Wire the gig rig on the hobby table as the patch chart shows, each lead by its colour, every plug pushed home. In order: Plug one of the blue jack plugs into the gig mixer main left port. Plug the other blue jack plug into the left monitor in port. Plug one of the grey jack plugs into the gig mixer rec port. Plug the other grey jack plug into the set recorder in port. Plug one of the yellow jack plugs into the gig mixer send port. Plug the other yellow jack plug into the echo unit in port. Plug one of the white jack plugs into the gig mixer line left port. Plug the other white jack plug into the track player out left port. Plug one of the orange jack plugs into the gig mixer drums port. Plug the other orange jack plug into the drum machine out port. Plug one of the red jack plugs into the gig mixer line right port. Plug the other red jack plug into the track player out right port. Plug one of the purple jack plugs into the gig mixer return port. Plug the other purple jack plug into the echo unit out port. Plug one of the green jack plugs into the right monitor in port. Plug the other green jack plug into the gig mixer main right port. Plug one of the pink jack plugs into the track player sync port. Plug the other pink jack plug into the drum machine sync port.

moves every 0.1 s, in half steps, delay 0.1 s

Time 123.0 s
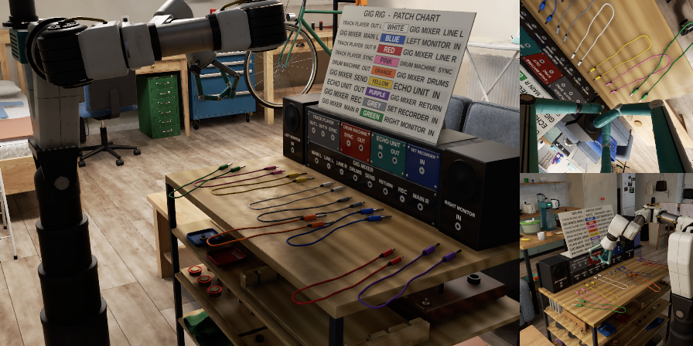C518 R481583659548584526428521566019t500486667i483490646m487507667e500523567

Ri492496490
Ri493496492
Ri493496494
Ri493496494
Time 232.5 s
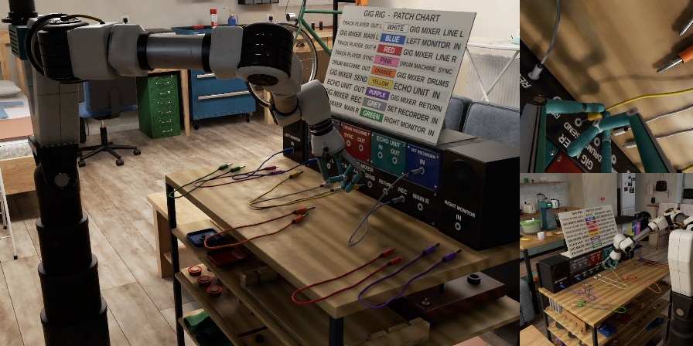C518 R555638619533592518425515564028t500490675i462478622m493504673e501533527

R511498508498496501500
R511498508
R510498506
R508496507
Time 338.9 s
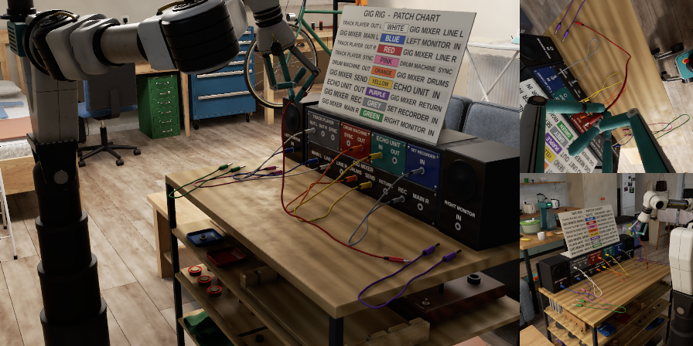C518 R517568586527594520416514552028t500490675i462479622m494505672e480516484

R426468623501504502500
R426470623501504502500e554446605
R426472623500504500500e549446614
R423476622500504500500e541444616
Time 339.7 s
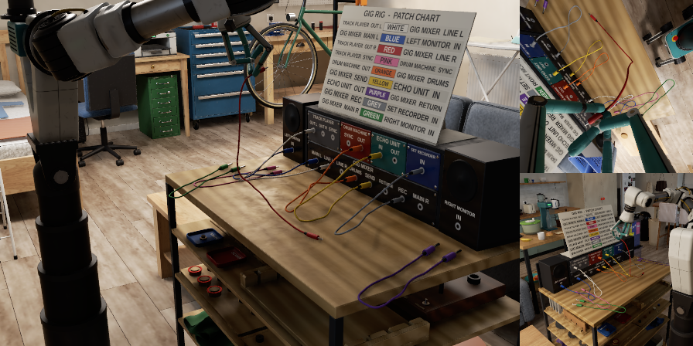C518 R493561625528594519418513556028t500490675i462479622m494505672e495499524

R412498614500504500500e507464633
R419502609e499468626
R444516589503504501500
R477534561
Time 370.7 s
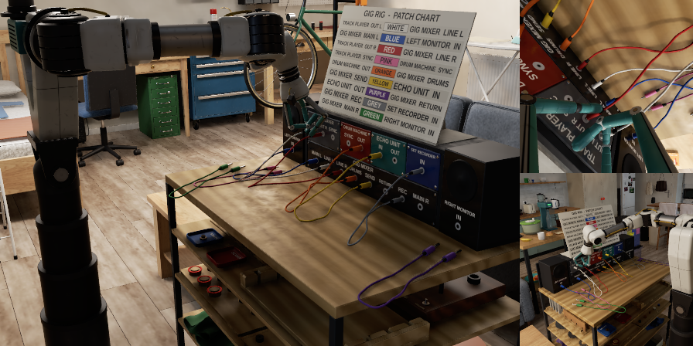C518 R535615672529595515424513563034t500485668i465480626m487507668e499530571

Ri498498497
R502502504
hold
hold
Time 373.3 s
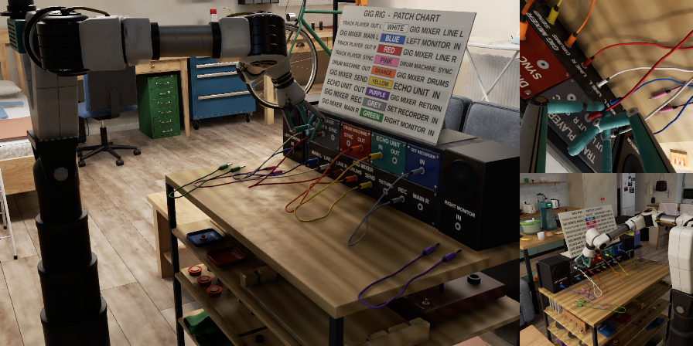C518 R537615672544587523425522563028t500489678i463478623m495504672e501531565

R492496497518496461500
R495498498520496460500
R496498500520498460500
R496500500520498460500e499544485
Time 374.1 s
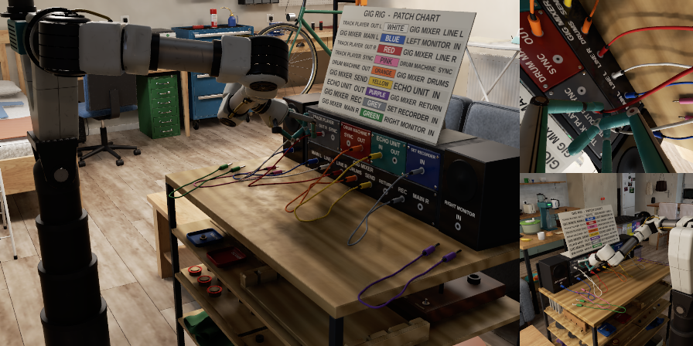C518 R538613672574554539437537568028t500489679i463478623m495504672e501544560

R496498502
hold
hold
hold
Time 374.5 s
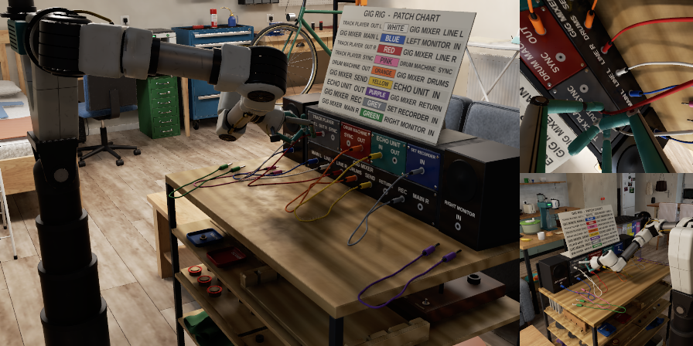C518 R539613673578546542439539569028t500489679i463478623m495504672e500547559

hold
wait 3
Rt500504502m504497502
hold
Rm504496501
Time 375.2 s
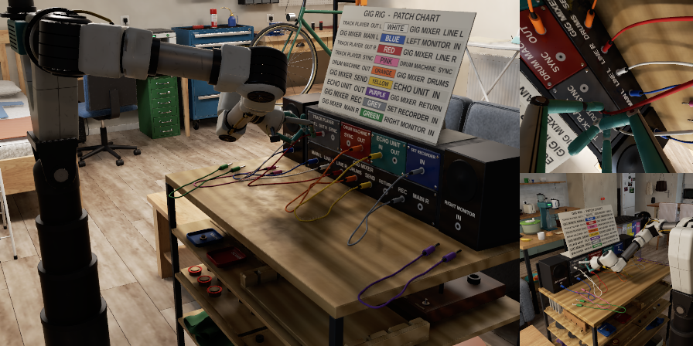C518 R538613673578546543439539569027t500490680i463478623m496504674e500547559

Rm503495498
R501498502
hold
Rm503495498
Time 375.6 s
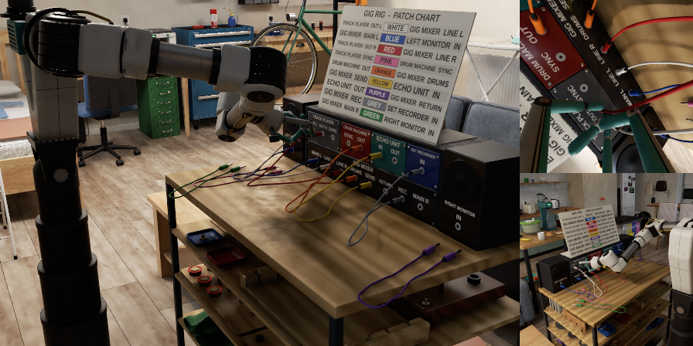C518 R538613673578546543439539569027t500490681i463478623m496504675e500547559

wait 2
R502498504
R505498504
R507498505
R511496508
R513496509
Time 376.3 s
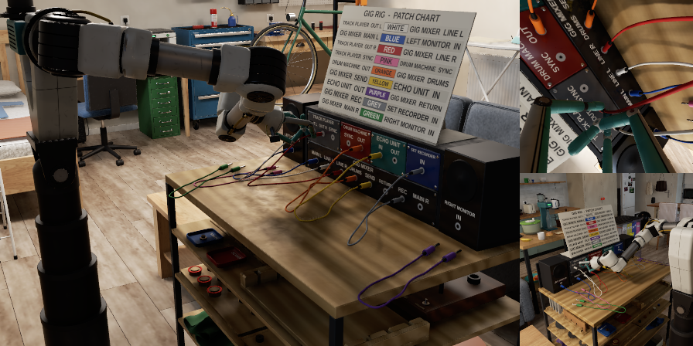C518 R539613673578546542439539569027t500490681i463478623m497505675e500547560

R517496511
R519496511
R520496512
R522496511
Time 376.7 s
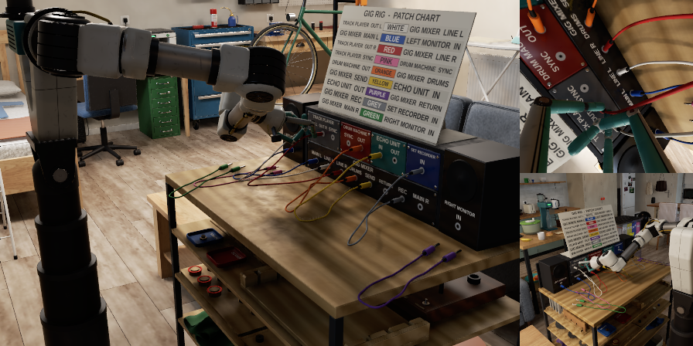C518 R540613673578546542439539569027t500491680i463478623m498506674e500547560

R517496511m501493499
hold
Rm500493500
R504496503
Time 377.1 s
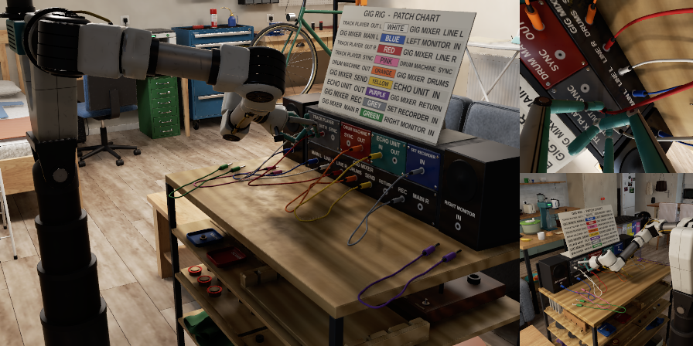C518 R541613674578546542439539569028t500489682i463478623m500506673e500547560

R497496499
R495496498496500506500e504486498
R493494499493500513500e504474500
R493492499488500524500
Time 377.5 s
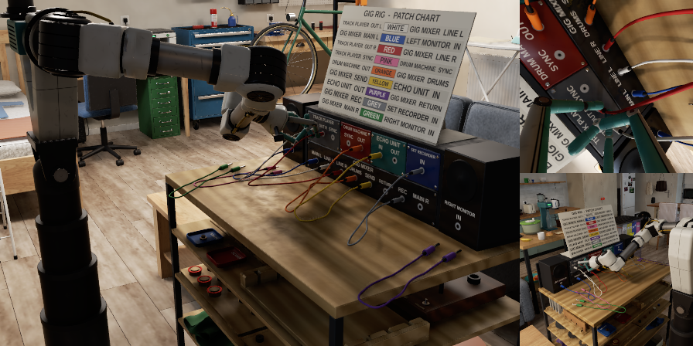C518 R541613674577548542438539569028t500488682i463478623m499506675e500546560

R493492499483500533500m500494499
R495494498480500540500
R496494500476500541500
R496492500476500541500m501494498
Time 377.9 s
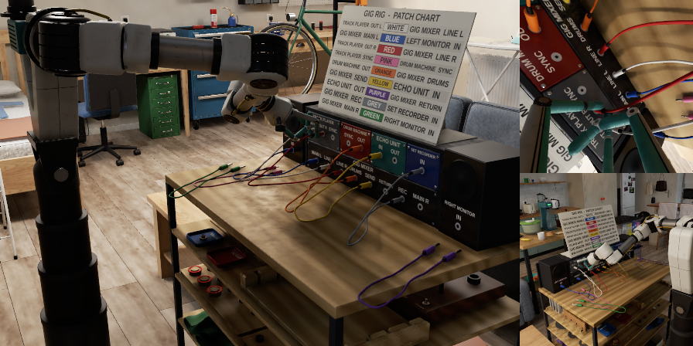C518 R540614673566566536432533565028t500489682i463478623m498505675e501538561

R494492501477500543500t500504500
R496492500478500540500
R496492500481500537500
R496494500486500525500
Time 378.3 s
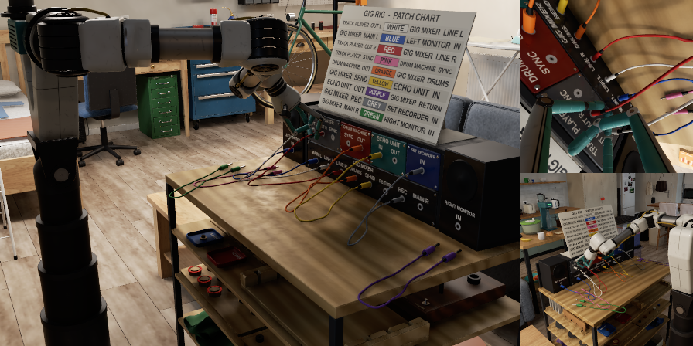C518 R539615673547584525425524561026t500490683i463478623m497504675e501531565

hold
R496494500
hold
hold
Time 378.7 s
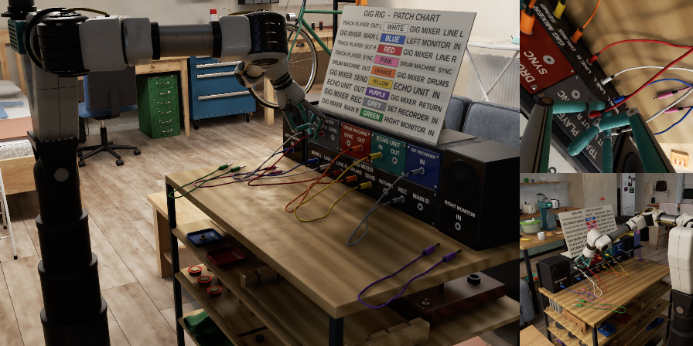C518 R538615673544587523424522561026t500490683i463478623m497504676e501529566

hold
R496494500t500492482i533519535m481509491
R493494499t500484480i551530543m478510489
Rt500485485i544526532m479510489
R492496497t500495499i527516513m496502499
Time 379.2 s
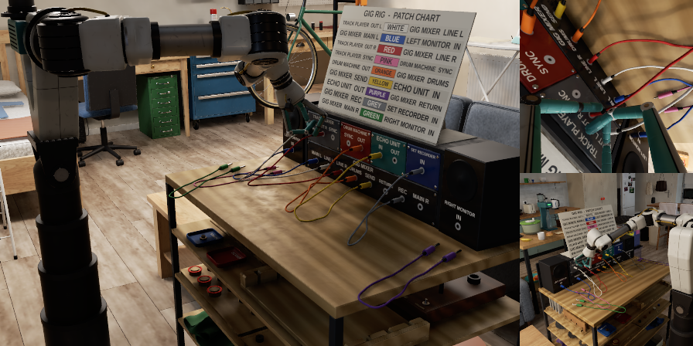C518 R538614672544587523424522561026t500476664i506504663m477513665e501529566

Rt500502503i512507504m504498502
Ri508505504m506497504
Ri505503502
Ri504502502
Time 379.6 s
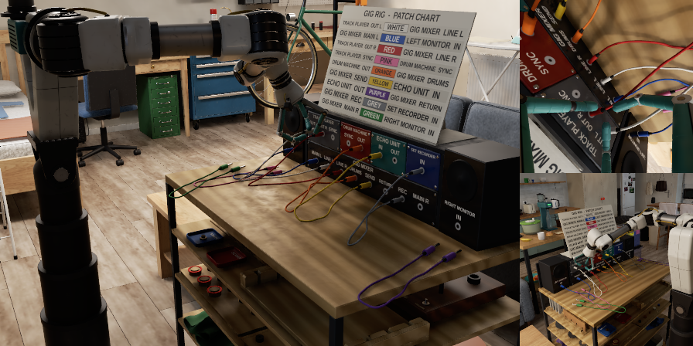C518 R537614672544587523424522561031t500478667i518510667m480511667e501529566

Ri503501501
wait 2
R496498500t500496501i505503500m496502500
R496496500
R493496499i505503499
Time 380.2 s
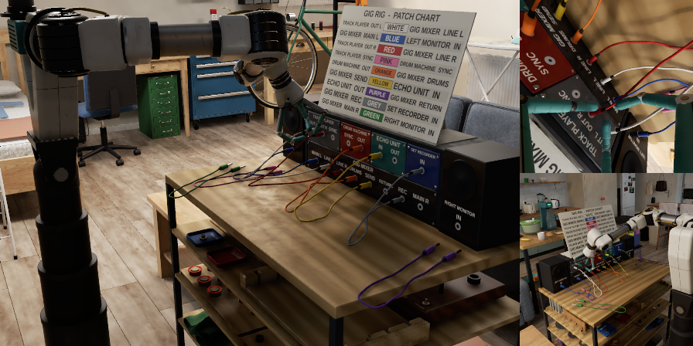C518 R537614672544587523424522561037t500476668i523513668m479512668e501529566

R495494498i500500499e501494497
Ri498499500e500494496
R496496500
hold
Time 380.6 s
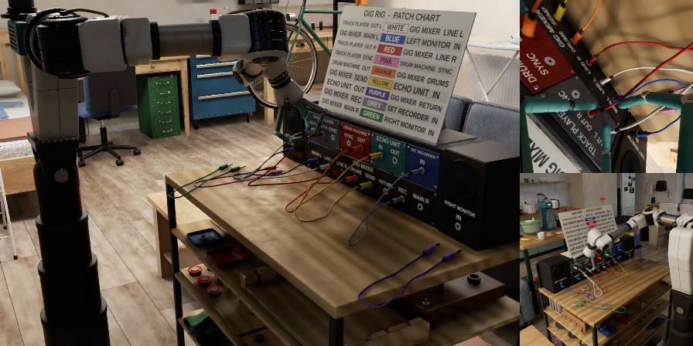C518 R537613672544587523424522561040t500474668i524514668m477513668e501528566

hold
hold
hold
Rt500506500i495497500m505497500
Rt500511500i490494500m510495500
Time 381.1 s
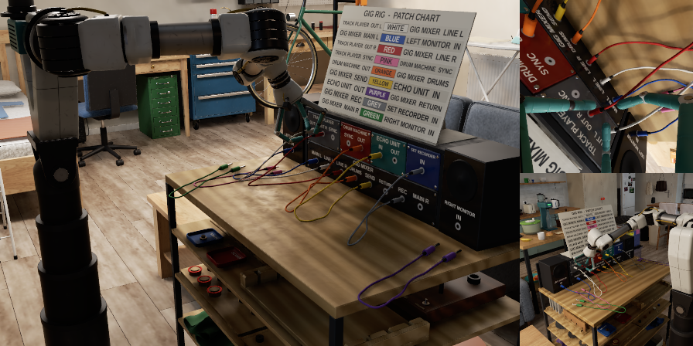C518 R537613672544587523424522561039t500474668i523513668m477513668e501528566

R496496500501500502500t500503498i496498498m504498498
R496494500499500503500t500509495i489494494m511494494
R495492498498500505500t500503500i497498500m503498500
R491488496496500506500t500505499i495497499m505497499
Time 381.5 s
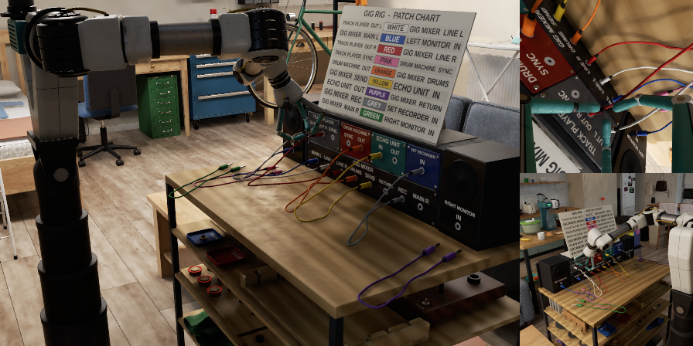C518 R537613672543587523424522561016t500485665i512507664m488507664e501528566

R480482492496500506500t500498503i502501503m498501503
R470472486495500507500t500499502
R458464474496500509500t500499502
R449460461496498509500
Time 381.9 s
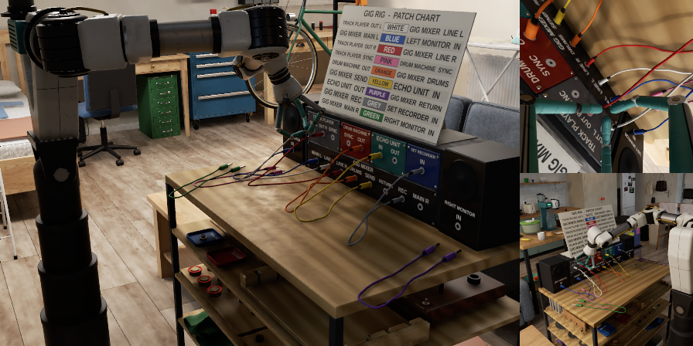C518 R534610670540589521423520560016t500485668i513507667m488507667e501525564

R448470437495498507500e509474439
R452484410496498506500
R459498389497498504500
R471506373499498503500
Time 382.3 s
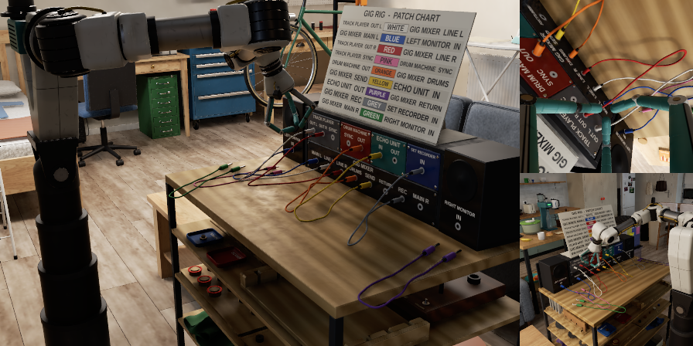C518 R525607657536591520421518559016t500485668i513507667m487507667e502522552

R491508368
R515508367501496502500
R537506371
R554504372
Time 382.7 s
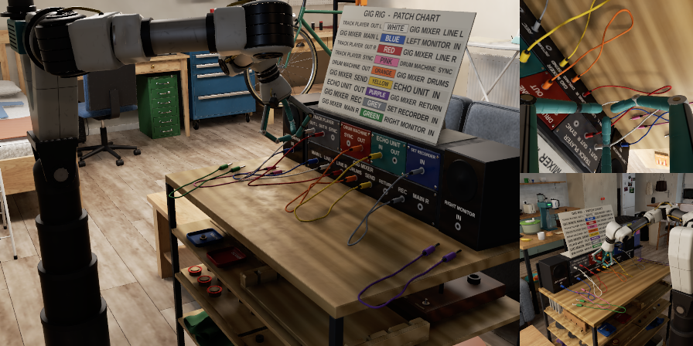C518 R525608638535591521420517558016t500485668i513507667m487507667e502523530

R561502372498496501500e469494377
R565502372e463492380
R565500372500496500500e458494387
R566502370
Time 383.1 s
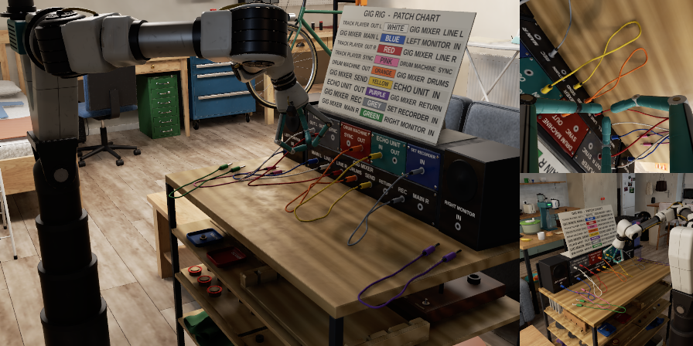C518 R537609614534591522419517556016t500485668i513507667m487507667e496523510

R567500372500498500500
R566504370500496500500
R567502372
R567502372
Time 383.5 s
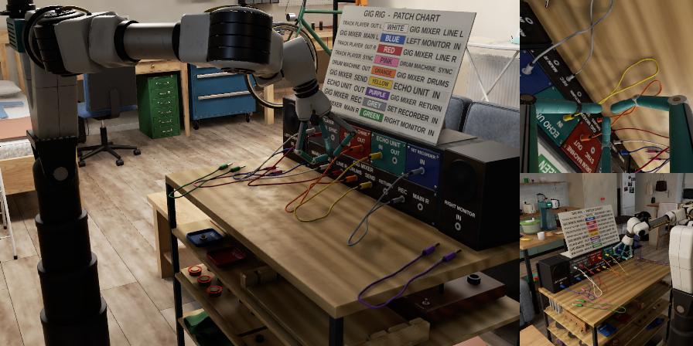C518 R547610596533591523418516555016t500485668i513507667m487507667e488524494

R567500372500498500500
R567500372500496500500
R567500372
R566500370500496500500
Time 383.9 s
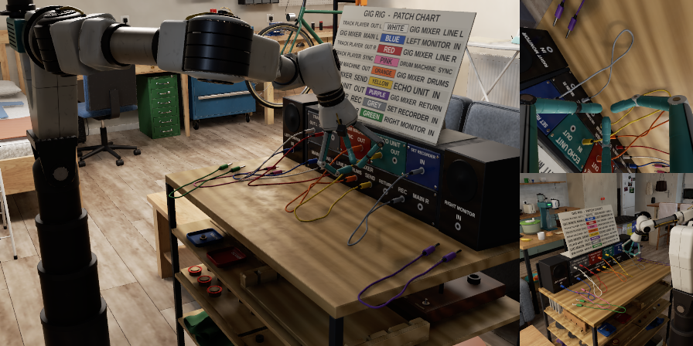C518 R560610572532591524417516553016t500485668i513507667m487507667e481526484

R566500370
R567502372502498499500
R567508376502498499500
R568518382500498500500
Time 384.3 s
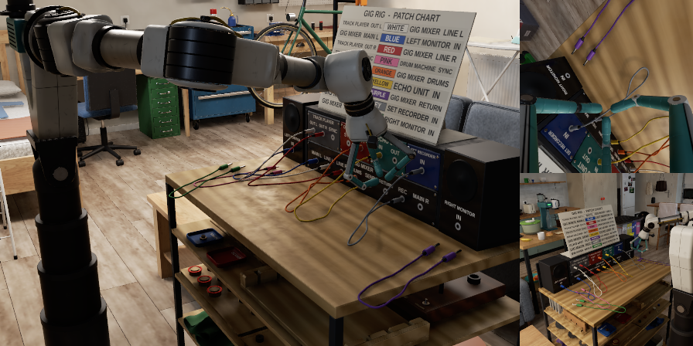C518 R571611552532591525416515552016t500485668i513507667m487507667e476527478

R570538399500496500500
R573560414e532504531
R574578429e543508550
R571582437499498498500e551514560
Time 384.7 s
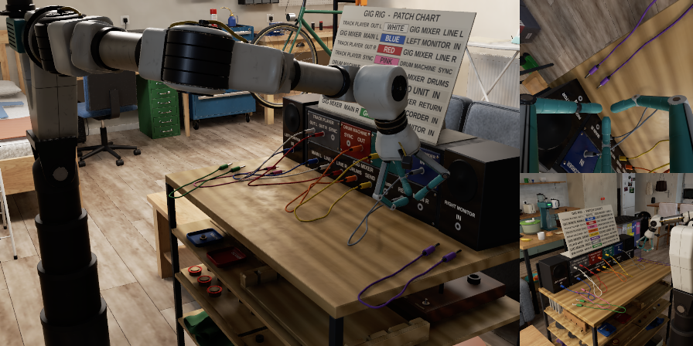C518 R582619538530592526415514550016t500485668i513507667m487507667e479528481

R557570453
R541554466
R522528482
R507512492499500498500
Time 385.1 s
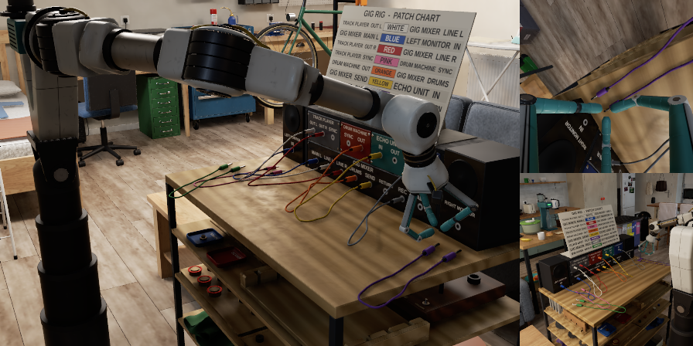C518 R592631530530591527414514549016t500485668i513507667m487507667e485531489

hold
hold
hold
hold
hold
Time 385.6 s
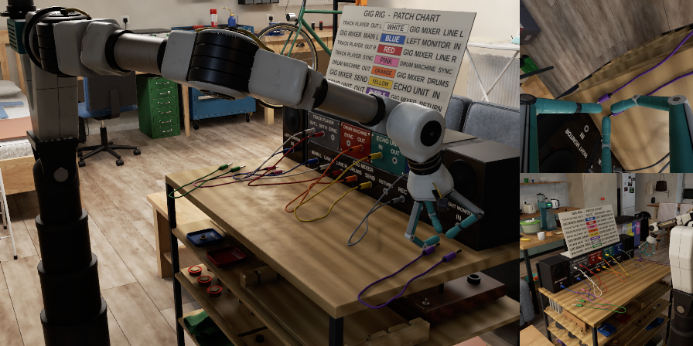C518 R592631529531591526414515549017t500485668i513507667m487507667e485531489

hold
R495494503
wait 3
Ri494496504
hold
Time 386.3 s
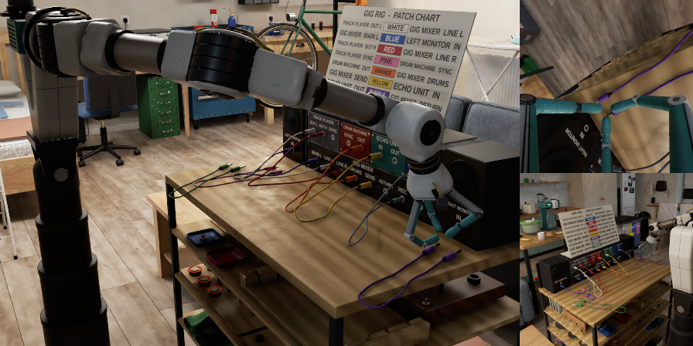C518 R592631529531591526414515549016t500485668i513507667m487507667e485531489

Ri488493492
Ri487493492
Ri488493491
Ri489494490
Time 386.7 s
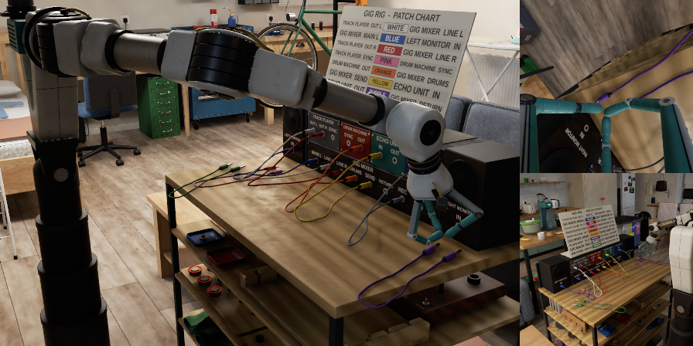C518 R592631529531591526414515549009t500485668i497498662m487507667e485531489

Ri489494490
Ri490494489
Ri491495489
Ri491495489
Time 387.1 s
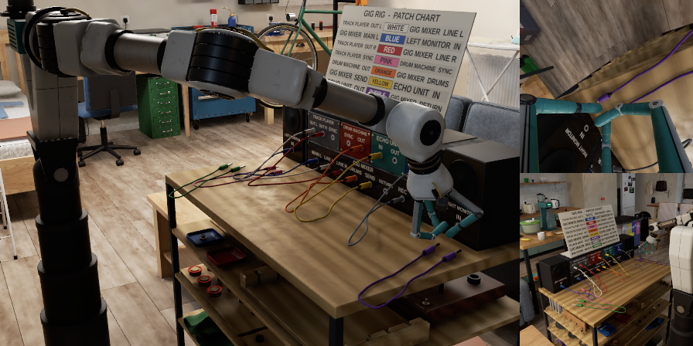C518 R592631529531591526414515549018t500485668i485491650m487507667e485531489

Ri492495488
Ri493496490
Ri493496491
Ri493496493
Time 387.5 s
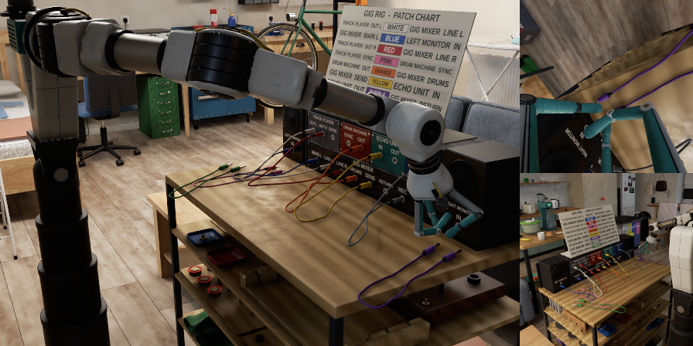C518 R592631529531591526414515549026t500485668i475486636m487507667e485531489

R496506500i497498498
R496522500i497498498
R496542500i497498497
R496558502500498500500
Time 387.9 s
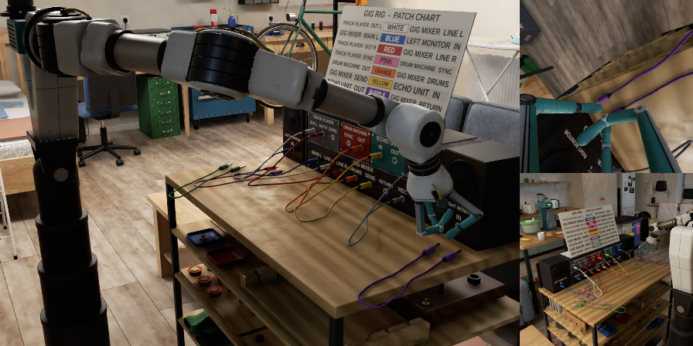C518 R592634529531591526414515549031t500485668i469482630m487507667e486532490

R497560504i497499497
R499552503i497499497
R500536504i497499497
R501522506i498498497
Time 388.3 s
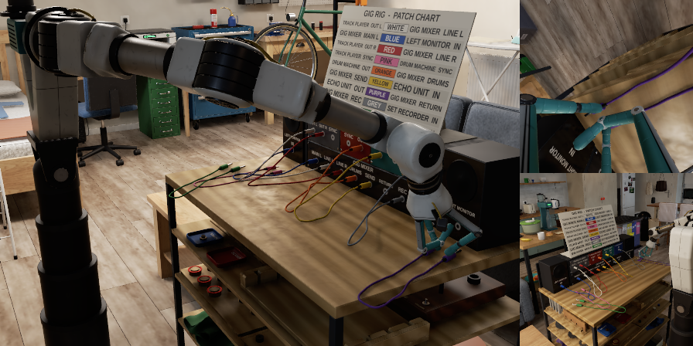C518 R593643530530591527414514548033t500485668i465480627m487507667e488537494

Ri498498497
R497502504i498498497
hold
hold
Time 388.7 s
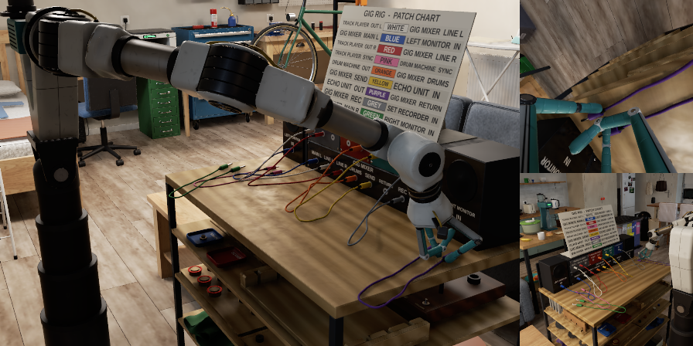C518 R593646530531591527414515548036t500485668i462478623m487507667e488538495

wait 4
Rt500502502m503499502
hold
Rt500502502m503498502
Rt500502502m503498502
Rt500502502
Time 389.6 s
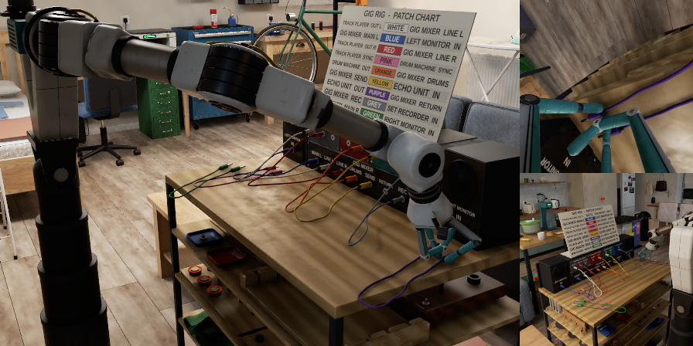C518 R593646530530591527414515548031t500488671i462478623m491505670e488538495

Rt500502502m503498502
Rt500502502m503498501
Rt500502502
Rt500502502m504497499
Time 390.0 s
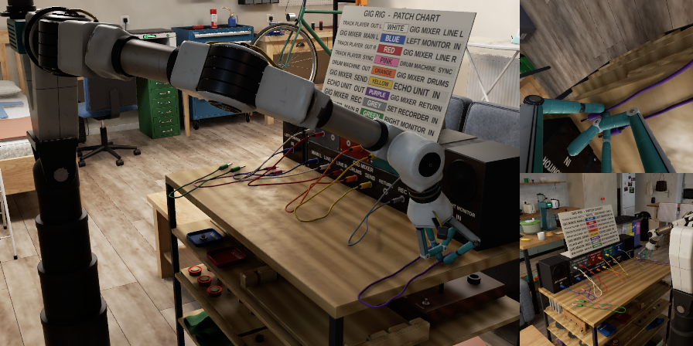C518 R593645530531591527414515549029t500490673i462478623m493505672e488538495

Rt500502502
Rt500502502
Rt500502502
Rm503496498
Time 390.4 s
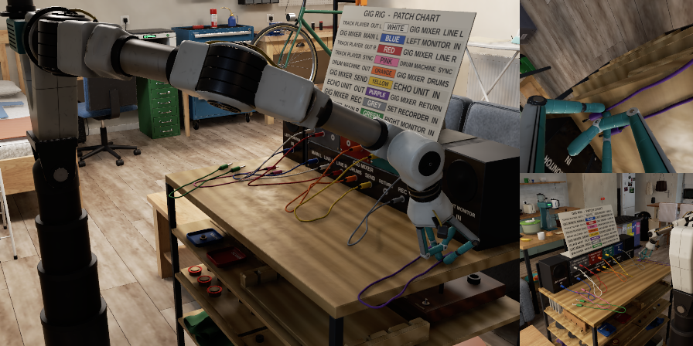C518 R593645530531591527414515549028t500490675i462478623m494505673e488537495

Rt500502501
hold
Rm503495497
R496502505
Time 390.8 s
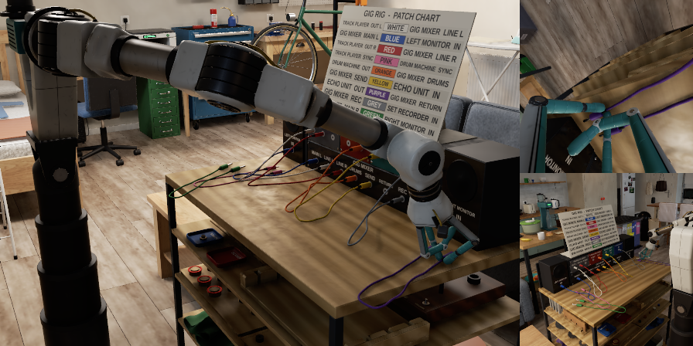C518 R593645530531591527414515549028t500491676i462478623m494505673e488537495

R496496505
R496488505t500502500e505494504
R493472504e498486496
R490448503e493478486
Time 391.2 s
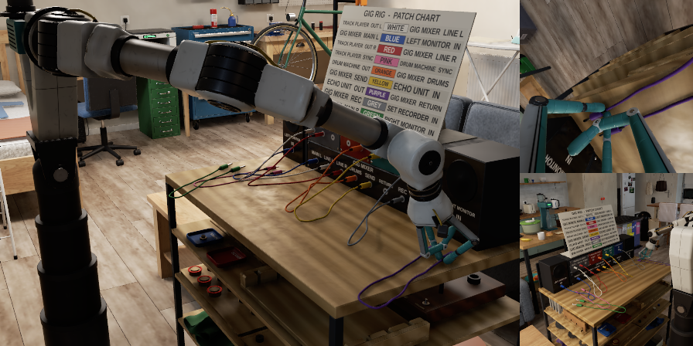C518 R593644530531591527414515549028t500490676i462478623m494505673e488536494

R482422500500502500500m503496497e483470471
R470400498
R457386495500504500500
R449376492500504500500
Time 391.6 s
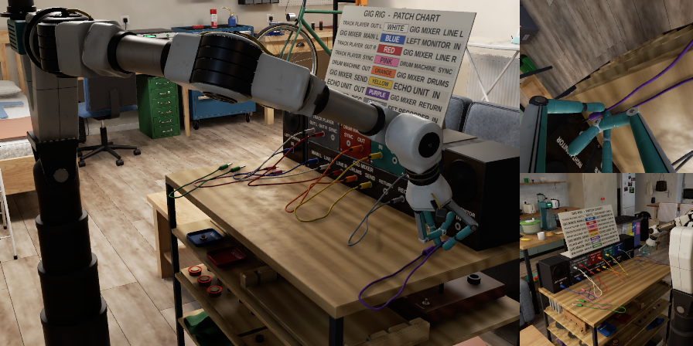C518 R591633530531591526414515549028t500490677i462478623m494505673e483530487

R440372492500506500500m503496498
R437372496
R431380506499506503500
R422394524499506503500
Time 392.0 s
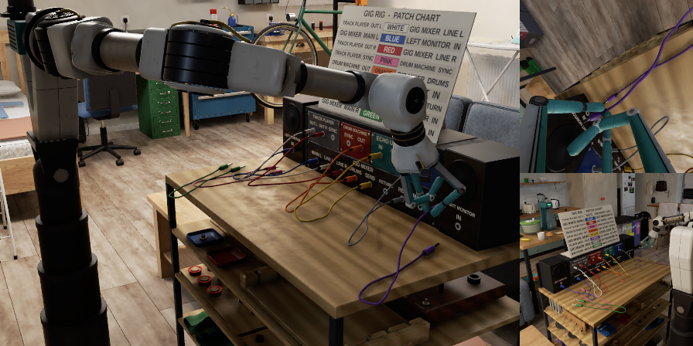C518 R581610529532591525416515552028t500490677i462478623m494505673e473527475

R412410543499506503500
R400424560
R394432570501504502500
R391438576501506502500
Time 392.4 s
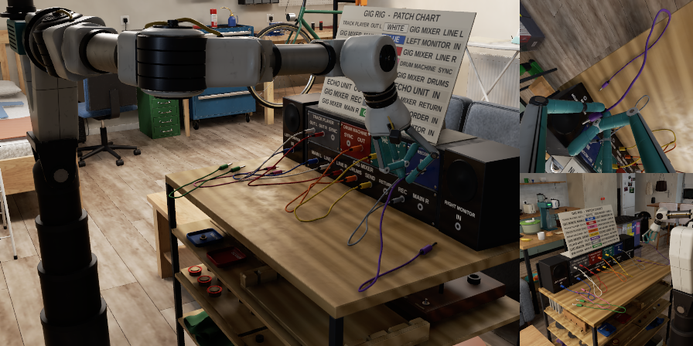C518 R566597536532592524418515555028t500490677i462478623m494505673e465528468

R392440578499506503500
R392440578499506503500
R402452581
R419470588501504502500
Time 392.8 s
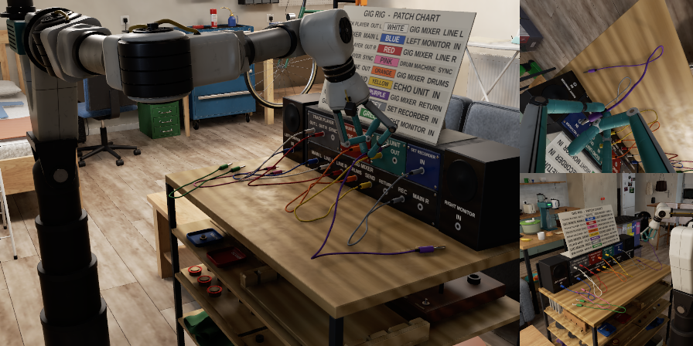C518 R551589547533592523420514558028t500490677i462478623m494505673e462528466

R446498597501506502500
R475526609
R496548616499506503500
R510562621
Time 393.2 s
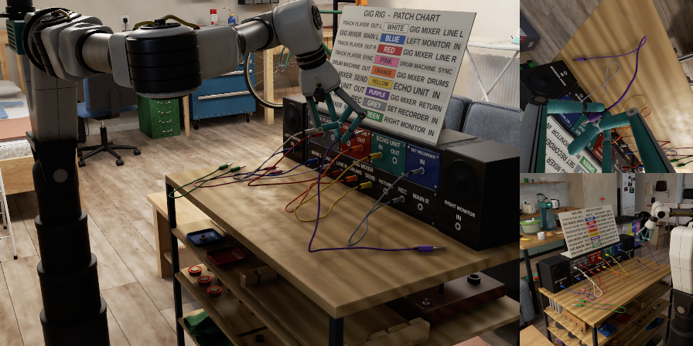C518 R543589563533592522421514560028t500490677i462478623m494505673e470526473

R515566622500506500500
R517570622500506500500
R522574614502506499500
R535580603502506499500
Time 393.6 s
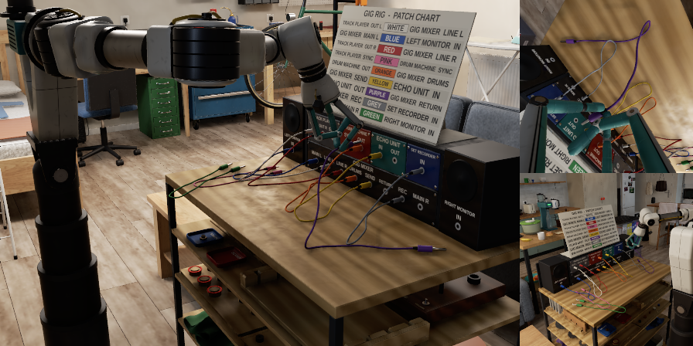C518 R546600582532593520423514562028t500490677i462478623m494505673e484526488

R544588590502506499500
R547596575500506500500e554490593
R544606560e545494589
R542608546499504498500e537508578
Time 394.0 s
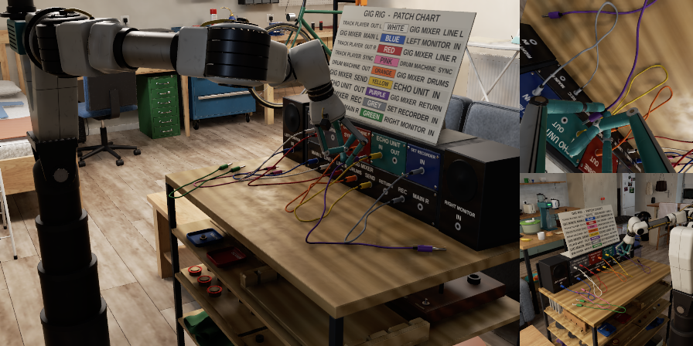C518 R553616597532593519425513565028t500490677i462478623m494505673e494527504

R534606536502504499500e528536564
R531594529502504499500e521542554
R528568524
R523542518
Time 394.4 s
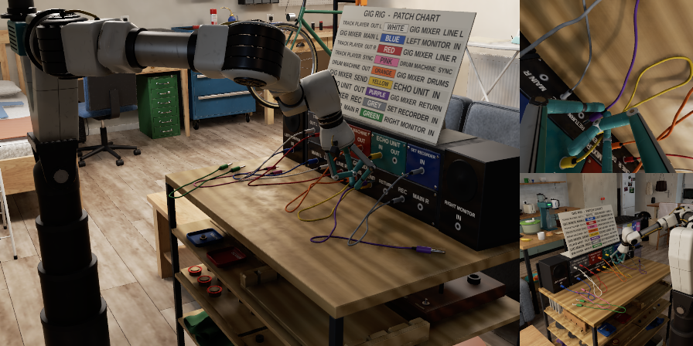C518 R560634603532593518427513567028t500490677i462478623m494505673e498532514

R513524512
R505510506
R502502504
R499498503499500498500
